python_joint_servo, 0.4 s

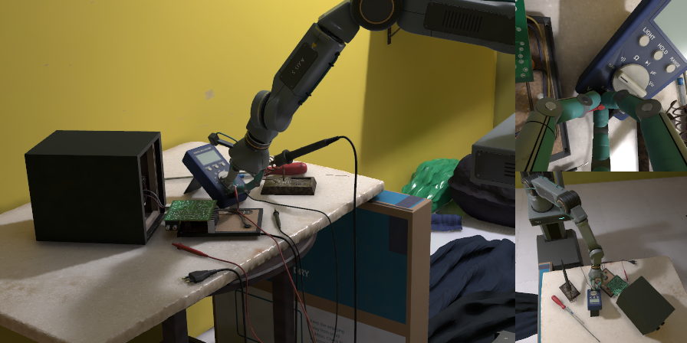R joints -28 71 72 122 -28 5, 729 247 58, 55 -14 -83, -7 -99 12, 3, tips 0 -9 145, 7 4 145, -10 5 146. Torso joints 497. Camera -391 1762 760, 54 -77 -33, -83 -56 -4
arm.servo_j([-0.485, 1.233, 1.254, 2.125, -0.493, 0.081])
arm.gripper.move(0.003)
arm.move_thumb(0.000, -0.009, 0.145)
arm.move_index(0.007, 0.004, 0.145)
arm.move_middle(-0.010, 0.005, 0.146)
torso.move(0.497)

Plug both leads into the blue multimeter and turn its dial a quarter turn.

arm.servo_j([-0.478, 1.263, 1.213, 2.148, -0.494, 0.051])
arm.gripper.move(0.014)
arm.move_thumb(-0.001, 0.009, 0.134)
arm.move_index(-0.016, -0.007, 0.129)
arm.move_middle(0.017, -0.012, 0.126)
